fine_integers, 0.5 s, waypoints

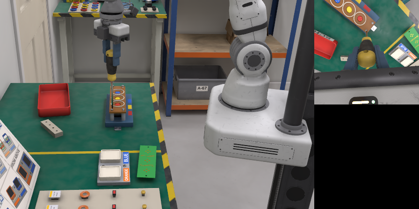R 483 82 235, 1 0 -100, -86 51 0, 31. Base. Camera 135 1241 691, 15 -88 -45, -98 -19 4
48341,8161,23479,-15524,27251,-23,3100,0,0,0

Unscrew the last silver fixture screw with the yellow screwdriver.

48406,8074,23394,1783,31290,-17,0,-3,0,1
